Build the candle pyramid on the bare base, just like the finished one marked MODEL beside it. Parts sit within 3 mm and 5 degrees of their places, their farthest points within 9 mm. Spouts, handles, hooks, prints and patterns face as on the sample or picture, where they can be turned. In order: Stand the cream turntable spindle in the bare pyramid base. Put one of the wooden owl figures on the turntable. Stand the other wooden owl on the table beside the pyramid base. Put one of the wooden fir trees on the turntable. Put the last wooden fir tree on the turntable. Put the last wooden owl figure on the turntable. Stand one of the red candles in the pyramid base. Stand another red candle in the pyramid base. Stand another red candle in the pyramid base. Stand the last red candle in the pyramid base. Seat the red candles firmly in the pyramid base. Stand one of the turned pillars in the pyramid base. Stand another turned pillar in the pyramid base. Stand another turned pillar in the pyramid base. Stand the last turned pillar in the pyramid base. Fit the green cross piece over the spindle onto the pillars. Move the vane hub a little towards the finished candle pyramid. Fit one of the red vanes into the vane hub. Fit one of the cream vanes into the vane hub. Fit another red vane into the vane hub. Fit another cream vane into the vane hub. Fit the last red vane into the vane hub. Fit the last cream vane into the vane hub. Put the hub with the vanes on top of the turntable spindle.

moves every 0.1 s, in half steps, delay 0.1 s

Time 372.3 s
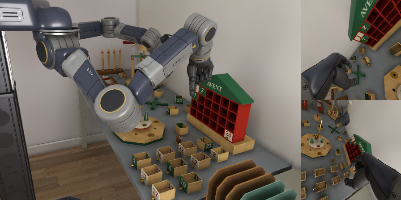C522 R540564439501600500530500596022t515521624i515573626m507543574r490540566l479539559e485557375 L517579528478591536414500449023t515480624i515426625m506457574r490460566l479461559e451525553

L498500500 B494448518
B494444520
B493441521
B493439521
B493439521
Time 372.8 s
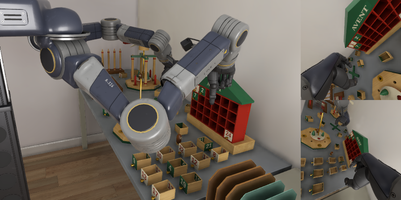C522 R552565422501600500523500597022t515521624i515573626m507543574r490540566l479539559e502557354 L523579509476591535418500443023t515480624i515426625m506457574r490460566l479461559e455525529

B494439521
B494440521
B494443520
B494446519
B494450518
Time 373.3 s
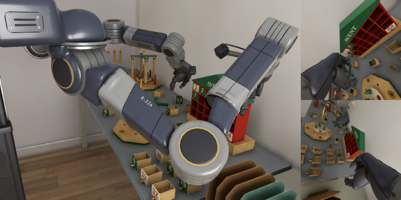C522 R568565404500600500515500599022t515521624i515573626m507543574r490540566l479539559e523557333 L532579489473591533423500437023t515480624i515426625m506457574r490460566l479461559e462525503

B495455516
B495461514
B496467511
B497474509
B498482507
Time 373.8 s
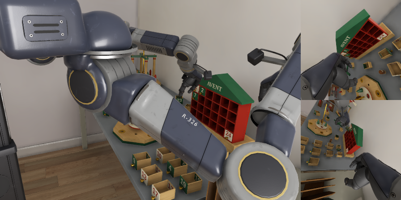C522 R580565392500600500509500600022t515521624i515573626m507543574r490540566l479539559e539557318 L539579474471591531427500432023t515480624i515426625m506457574r490460566l479461559e468525485

B499490504
hold
hold
hold
hold
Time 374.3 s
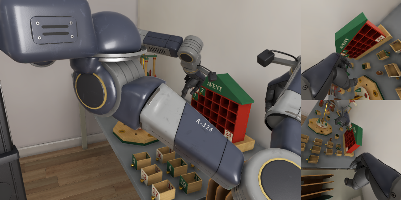C522 R583565390501600500508500600022t515521624i515573626m507543574r490540566l479539559e543557315 L540579472471591531427500431023t515480624i515426625m506457574r490460566l479461559e470525482

hold
L498524500500498500500
L498552504500494500500
R496498504 L498578506500492500500
L499592508500490498500e513546487
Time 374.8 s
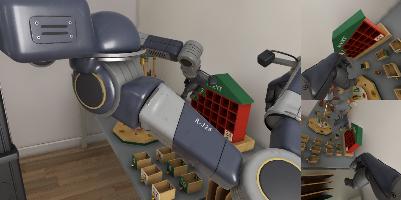C522 R583565389501600500508500600022t515521624i515573626m507543574r490540566l479539559e543557315 L541585472470591530429500430023t515480624i515426625m506457574r490460566l479461559e471529481

L500600506500490498500e515550481
L500598506500490500500e510554481
L498596504500490500500e512554475
L498592504500490498500e512550473
L498570504500492498500e510540477
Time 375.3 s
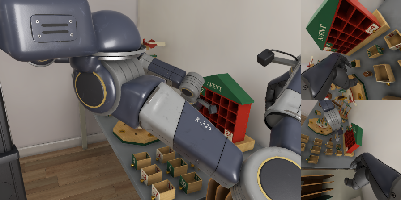C522 R583564390501600500508500600022t515521624i515573626m507543574r490540566l479539559e543557315 L541612474467591527436499423023t515480624i515426625m506457574r490460566l479461559e474543476

L498546504e507530483
L498522504500498500500
L496506500
hold
hold
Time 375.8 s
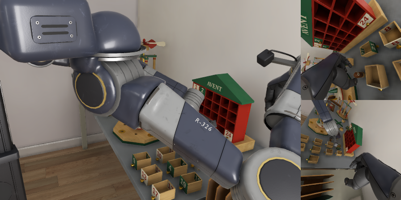C522 R583565390501600500508500600022t515521624i515573626m507543574r490540566l479539559e543557315 L541623474466591525440500420023t515480624i515426625m506457575r490460566l479461559e475549473

L492512505t500498500i500503500
L487528511500500498500t500496499i500504499m500500499r500500499
L483534513t500498500i500503500m500500499r500499500
L483532511t500497500i500503500
L485528509t500500501i499500500m500500501
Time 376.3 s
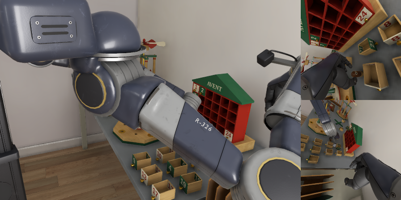C522 R583565390501600500508500600022t515521624i515573626m507543574r490540566l479539559e543557315 L539629476467591525439500420019t515477624i516429625m506457574r490460566l479461559e473552474

L489524507t500496499i500503499m500499500r500500499
L492514505t500497500i500503500m500500501r500501500
L494506502t500495500
Li500502501
Lt500496500i500504500
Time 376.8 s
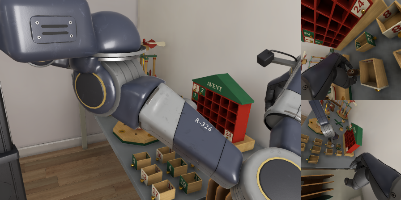C522 R583565390501600500508500600022t515521624i515573626m507543574r490540566l479539559e543557315 L537634478467591525440500420014t516473624i515432625m506457574r490460566l479461559e472555474

Lt500496500i500505500
Lt500496500i500505500
Lt499500500i500501500
Lt500495498i501505498m500500498r500499499l500500499
Lm500500497r500500497l500500497
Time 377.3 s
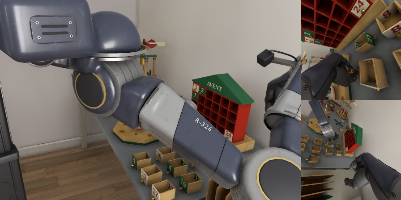C522 R583565390501600500508500600022t515521624i515573626m507543574r490540566l479539559e543557315 L537634477467591525439500420009t515470625i515435626m506457574r490460566l479461559e472555474

Lt500493498i500507498m500500497
Li500506499m500500497r500500497
Lm500500497r500500497l501499498
Lt501494499m500500497l501499498
Lm500500497r500499498l500499498
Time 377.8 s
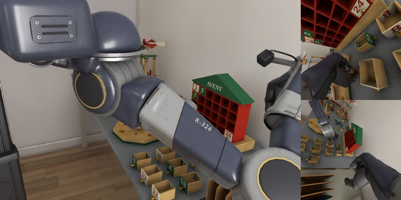C522 R583565390501600500508500600022t515521624i515573626m507543574r490540566l479539559e543557315 L537634477467591525439500420008t515469624i515436625m506457570r490460562l479460556e472555474

hold
hold
L498484502m500499499r499499499
L498470502
L496468500
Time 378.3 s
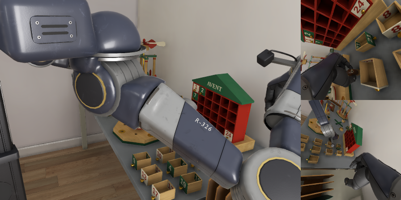C522 R583565390501600500508500600022t515521624i515573626m507543574r490540566l479539559e543557315 L537633478467591526439500420008t515469624i515436625m506456567r490459560l478459554e472555475

L496474500e504482504
L498484500
hold
hold
hold
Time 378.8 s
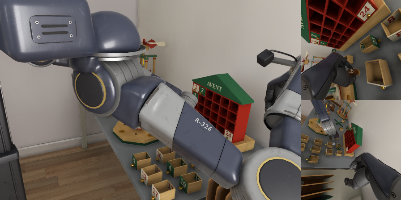C522 R583565390501600500508500600022t515521624i515573626m507543574r490540566l479539559e543557315 L537628478467591525440500420009t515469624i515436625m507456567r490459560l478459554e472551476

L488476505500508500500
L475454510500516500500
L456440521500522498500
L440436527500528500500e434452573
L423448534500530500500e416452576
